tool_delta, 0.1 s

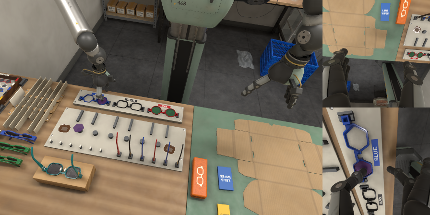R -232 786 683, -1 100 -3, 17 3 98, 47, tips 0 -31 143, 23 102 130, 0 33 147, -23 100 132. L 401 488 450, 0 100 0, -99 0 16, 126, tips 0 76 145, 23 -74 147, 0 -74 147, -23 -74 147. Base. Camera 815, 6 79 61, 100 -8 0

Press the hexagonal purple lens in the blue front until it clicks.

R500504512496500500505t500495503i500500500m500501500r500503497 L501501500500500500500 B500500500
